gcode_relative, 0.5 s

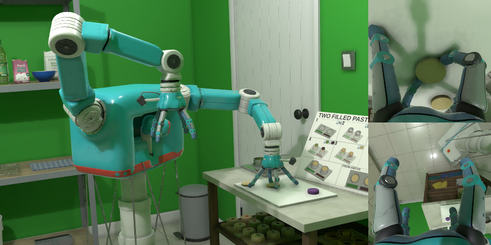R 354 -226 303, 0 0 -100, 0 100 0, 126, tips 0 -73 123, 72 0 123, 0 72 123, -72 0 123. L 452 298 13, 3 -3 -100, 59 -81 4, 49, tips 0 33 113, 91 0 113, 0 -29 112, -92 0 112. Base. Camera 1106 -1320 531, -54 83 -14, 84 54 -5

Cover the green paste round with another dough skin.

T2 G91 G1 X-29.7 Y48.2 Z42.1 A0.4 B0.3 C0.0 S46.0
T2 M100 (ring) 1.4 0.0 1.2
